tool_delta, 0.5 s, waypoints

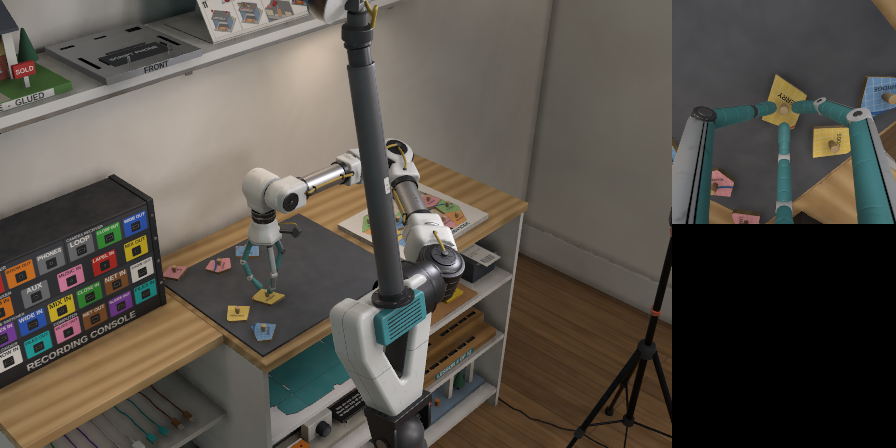R -175 1281 1753, 0 100 0, -59 0 -81, 22, tips 0 -17 200, 15 9 200, -15 9 200. Base. Camera 1332, 0 53 85, 100 0 0

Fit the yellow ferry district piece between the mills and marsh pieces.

R500499521500500500478t500512497i485492496m514492495 B500500500
